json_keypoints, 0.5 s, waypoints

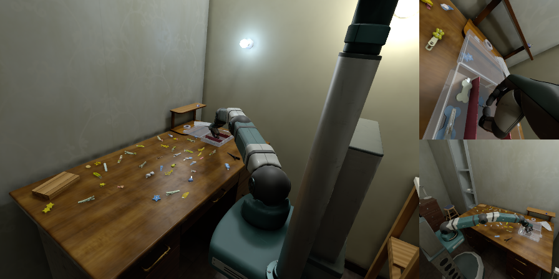R 597 -612 755, -10 -22 -97, 85 -52 3, 0, tips 17 32 107, 19 51 107, 6 44 67. Base. Camera -67 573 1342, 47 -79 -41, -84 -54 8
{"arm": {"points": [609.2, -584.9, 871.8, 588.4, -606.2, 755.1, 605.8, -616.9, 755.8], "thumb": [17.4, 32.1, 106.9], "index": [19.3, 51.0, 107.0], "middle": [6.4, 44.2, 66.7]}, "base": [0.0, 0.0, 0.000]}

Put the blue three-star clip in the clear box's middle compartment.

{"arm": {"points": [608.9, -585.2, 872.0, 582.2, -602.7, 755.1, 611.6, -620.8, 756.2], "thumb": [17.4, 25.5, 106.8], "index": [17.6, 67.7, 108.1], "middle": [6.4, 43.2, 74.1]}}
